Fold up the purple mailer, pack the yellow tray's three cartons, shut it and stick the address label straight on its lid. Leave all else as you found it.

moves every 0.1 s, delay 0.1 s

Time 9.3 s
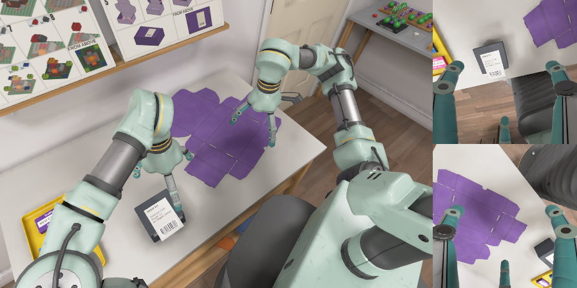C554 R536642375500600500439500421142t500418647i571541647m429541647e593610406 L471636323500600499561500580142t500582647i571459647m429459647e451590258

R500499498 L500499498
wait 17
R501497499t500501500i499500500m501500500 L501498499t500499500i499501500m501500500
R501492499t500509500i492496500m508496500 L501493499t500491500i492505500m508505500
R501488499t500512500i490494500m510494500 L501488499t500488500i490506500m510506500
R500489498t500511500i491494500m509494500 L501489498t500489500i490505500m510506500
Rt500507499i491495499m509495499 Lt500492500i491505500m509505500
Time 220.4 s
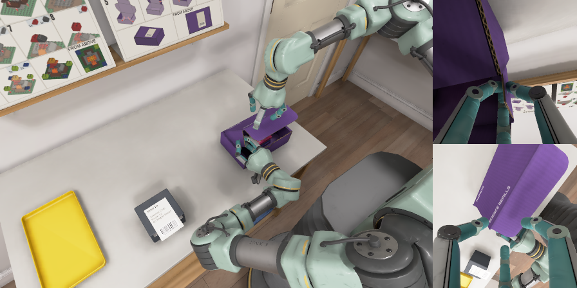C554 R539641383494599509556510418062t500461647i534520646m467520647e609561391 L526673381450516585419527447000t500509646i507497645m497494645e501658288

hold
hold
hold
R502499500
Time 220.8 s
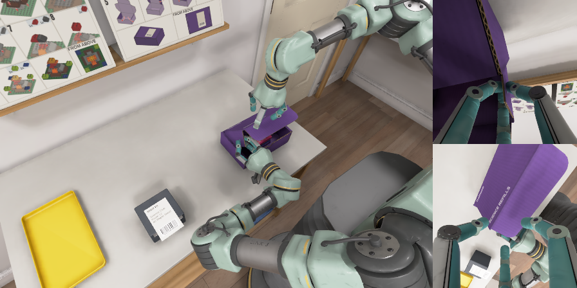C554 R539641383494599509556511418062t500461647i534520646m467520647e609561391 L526673381450516585419527447000t500509646i507497645m497494645e501658288

R503499501
hold
hold
hold
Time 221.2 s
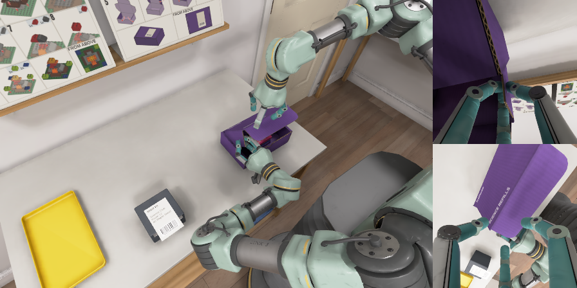C554 R539641383494599509556511418062t500461647i534520646m467520647e609561391 L526673381450516585419526447000t500509646i507497645m497494645e501658288

R503510497
R505521495
R506530494
R505528496
R504523498
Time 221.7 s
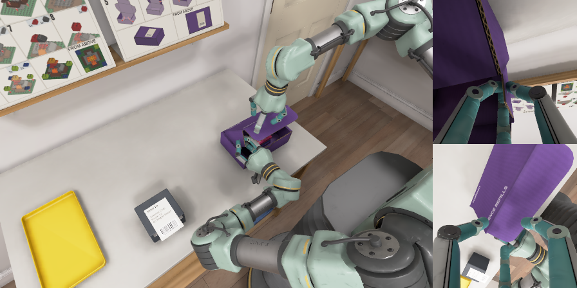C554 R540647382494599509556511418062t500461647i534520646m467520647e608564392 L526673381450516585419526447000t500509646i507497645m497494645e501658288

R502517500
R501510500
hold
hold
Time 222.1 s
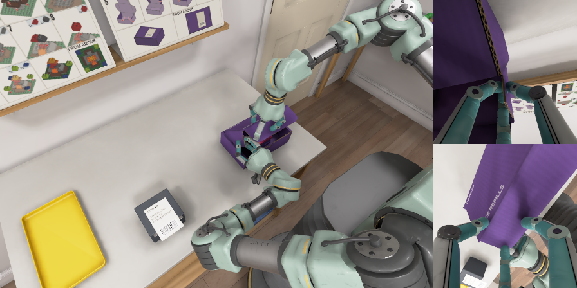C554 R541654381494599509556511418063t500461647i534520646m467520646e608568393 L526673381450515585419526447000t500509646i507497645m497494645e501658288

hold
Ri499499501 Lt500500498i500499501m499500500
Lt500506499i502498501m493496503
Rm499499501 Lt500506499m492496503
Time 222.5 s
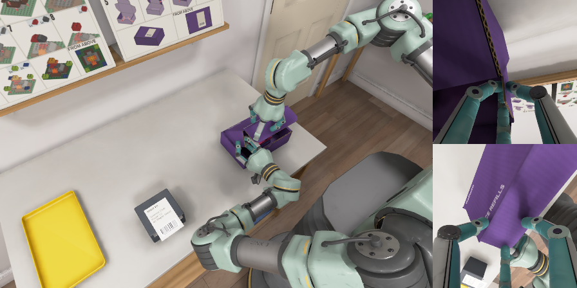C554 R541654381494599509556510418063t500461647i534520646m467520646e607569393 L526673381450515585419526448002t500510646i508496646m496493646e501658288

Lt500506499m492496503
Ri499498500m498499500 Lt500507499m493497502
Lt500509501m495499501
Lt500512501m498501499
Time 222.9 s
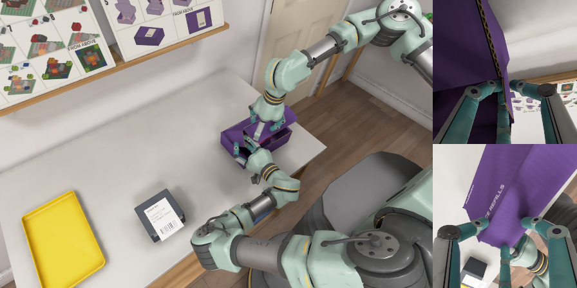C554 R541654381494599508556510418062t500461647i534520646m467520646e607568393 L526674381450515585419527448012t500519644i509495646m490490648e501658288

Lt500513502m502503498
Rm498499501 Lt500513501m504503497
Ri499499501 Lt500513501m503503498
Lt500512500m501502499
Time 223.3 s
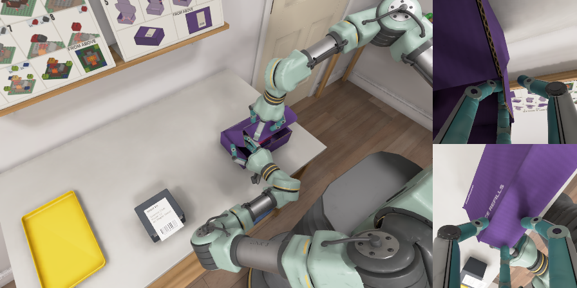C554 R541654381494599509556510418062t500461647i534520646m466519646e607568393 L526673381450515585419527448021t500535646i509495646m494492646e501658288

Lt500510500
Rm498500501
L502498498t500503500
L507497493
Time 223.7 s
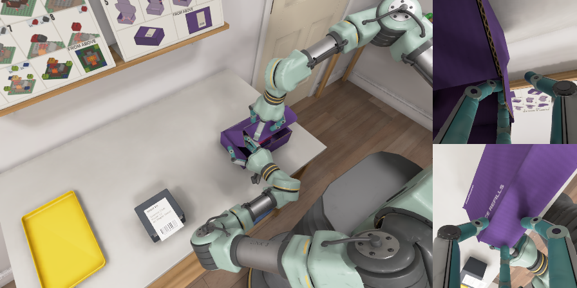C554 R541654381494599509556510418062t500461647i534520647m466519646e607568393 L526673381450515585419527448028t500546646i509495646m494493646e501658288

L513497486t500501500
L520496476
L523497468e510516487
Ri499498501 L522498461e509515481
